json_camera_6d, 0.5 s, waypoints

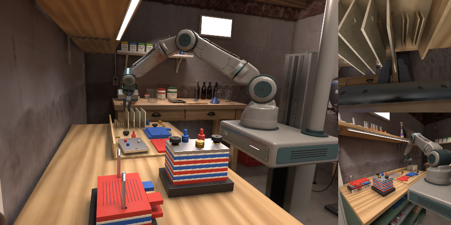R -250 -29 1266, -20 71 68, -96 1 -29, 15. Base. Camera 1180, 4 -98 -17
{"arm": {"position": [-0.250, -0.029, 1.266], "rotation": [0.216, 0.706, -0.675, -0.956, 0.012, -0.294], "gripper": 0.015}, "base": [0.000, 0.000, 0.000]}

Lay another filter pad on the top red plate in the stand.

{"arm": {"position": [-0.251, -0.012, 1.269], "rotation": [0.217, 0.705, -0.675, -0.956, 0.012, -0.294], "gripper": 0.015}, "base": [0.000, 0.000, -0.001]}
